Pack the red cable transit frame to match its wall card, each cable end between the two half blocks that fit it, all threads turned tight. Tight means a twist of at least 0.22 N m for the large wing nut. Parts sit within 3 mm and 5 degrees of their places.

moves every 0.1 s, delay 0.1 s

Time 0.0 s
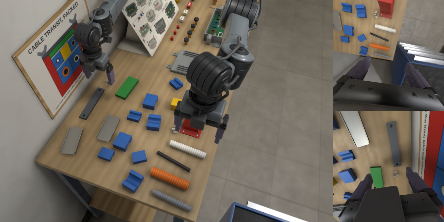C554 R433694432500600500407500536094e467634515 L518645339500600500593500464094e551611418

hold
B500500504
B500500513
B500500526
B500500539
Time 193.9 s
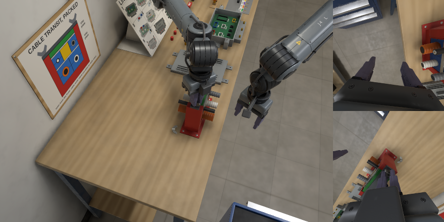C554 R523677389500600499411500454011e499628475 L570694381500600500430500571070e624584411

R500500501500503500540
R500500501500503500540
R500500500500501500534
R500500499
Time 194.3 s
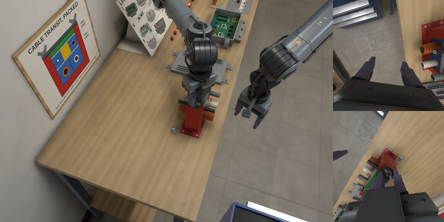C554 R523677389500600500410500456042e499628475 L570694381500600500430500571070e624584411

hold
R498499500
R487494501499499499500
R474489503497498498500
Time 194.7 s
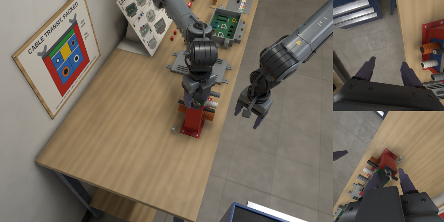C554 R523677389500600500410500456055e499628475 L570694381500600500430500571070e624584411

R460486505497498498500
R451486506497498499500
R445490507
R443494508499498500500
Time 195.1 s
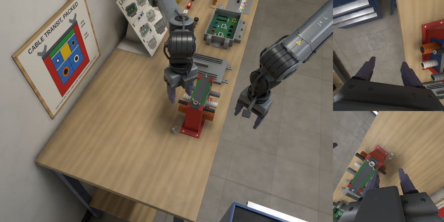C554 R507671391503600495412500453055e494630482 L570694381500600500430500571070e624584411

R442495508500498500500
R442494509501498500500
R443494510502500501500
R448494510503503502500
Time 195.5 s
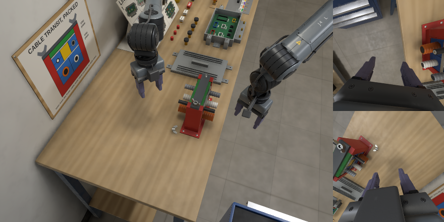C554 R481669395503600495413500451055e489632486 L570694381500600500430500571070e624584411

R459495508503504502500
R471497506503504502500e483498498
R485499503
R495500501501501501500
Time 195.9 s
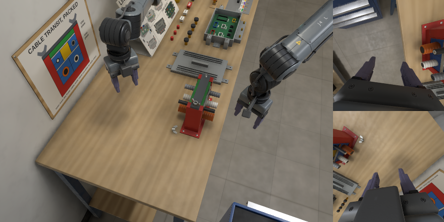C554 R462666399501600499410500456055e482631485 L570694381500600500430500571070e624584411

hold
hold
hold
hold
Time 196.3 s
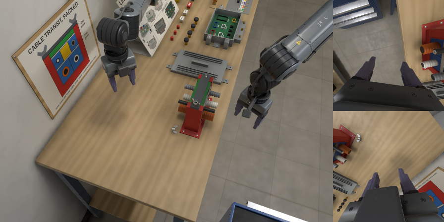C554 R462666399500600500410500456055e481631485 L570694381500600500430500571070e624584411

hold
R501500500
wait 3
B499500503
B496500511
